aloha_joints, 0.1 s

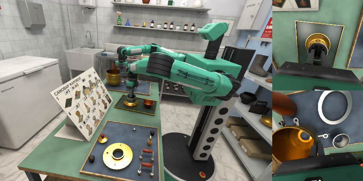R joints 103 44 -102 85 -80 88 -43, 668 -299 136, 0 0 -100, -99 13 0, 4. L joints 108 15 -113 96 106 -71 57, 559 1 81, 0 0 -100, -31 -95 0, 23. Torso joints 535. Base. Camera 557 852 541, -3 -90 -44, -100 0 8
[1.880, 0.265, -1.965, 1.683, 1.844, -1.242, 0.993, 0.21, 1.799, 0.772, -1.787, 1.476, -1.405, 1.532, -0.754, 0.03, 0.535, 0.000, 0.000, 0.000]

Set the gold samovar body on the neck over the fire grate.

[1.920, 0.318, -1.949, 1.727, 1.864, -1.266, 0.986, 0.21, 1.839, 0.767, -1.766, 1.489, -1.384, 1.577, -0.734, 0.00, 0.536, 0.000, 0.000, 0.000]
